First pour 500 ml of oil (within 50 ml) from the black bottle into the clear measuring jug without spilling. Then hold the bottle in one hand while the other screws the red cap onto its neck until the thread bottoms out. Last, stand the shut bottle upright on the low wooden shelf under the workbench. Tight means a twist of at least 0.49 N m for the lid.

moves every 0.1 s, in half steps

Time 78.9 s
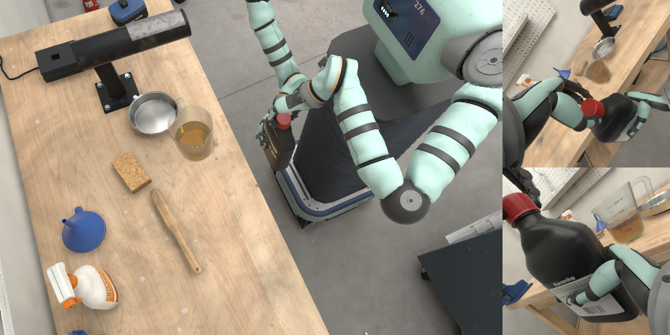C568 R521733364521514403402500479059t511499605i518570605m504571605e507677452 L523700364500600500599500515030t515483604i521441605m502441606e577667300

Rt502489498i500520499m500517500 Lt502469489i496520493m502512495
Rt501491499i500516499m500515500 Lt502470490i496519494
Rm500509500 Li498519494
Lm502512496
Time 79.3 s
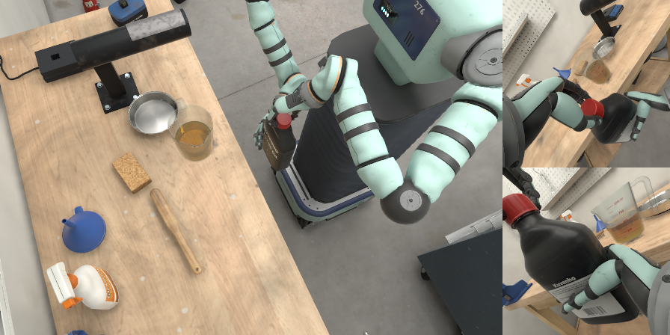C568 R521733364521514403402500479081t512489603i518588604m504588605e507677452 L523700364500600500599500515031t515484604i518440605m503441606e577667300

Rt501501500
hold
hold
hold
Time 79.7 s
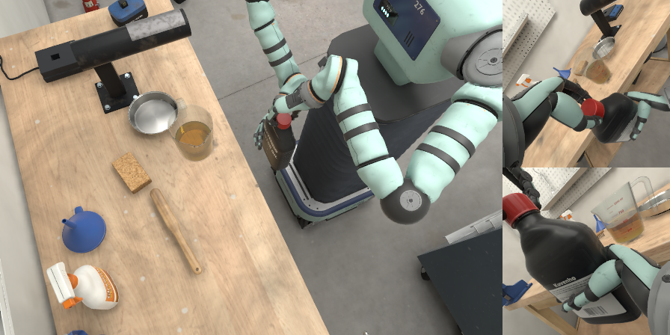C568 R521733364521514403402500479081t513490603i518588604m504589606e507677452 L523700364500600500599500515031t515484604i519440605m503440606e577667300

Lt501470490
hold
hold
hold
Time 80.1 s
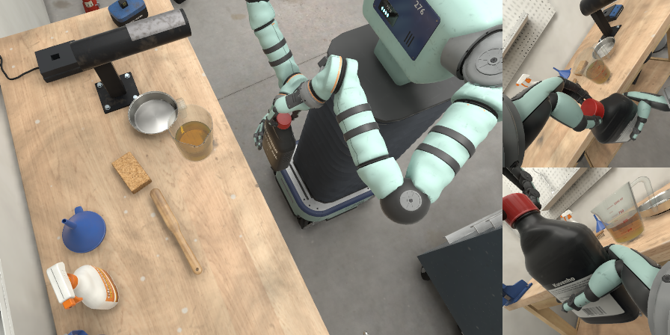C568 R521733364521514403402500479081t513490603i518588604m504589606e507677452 L523700364500600500599500515031t514484604i519440605m503440606e577667300

hold
R500496511
R497494529
R493490551
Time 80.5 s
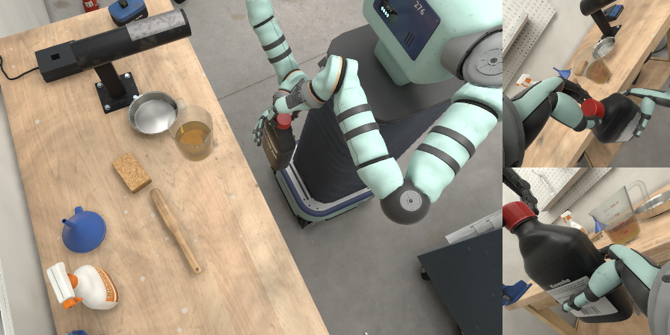C568 R521732368521514403402500479081t513490603i518588604m504589606e506676454 L523700364500600500599500515031t514484604i519440605m503440606e577667300

R488488570
R484486582
R479486591e487470562
R475488591e489466561
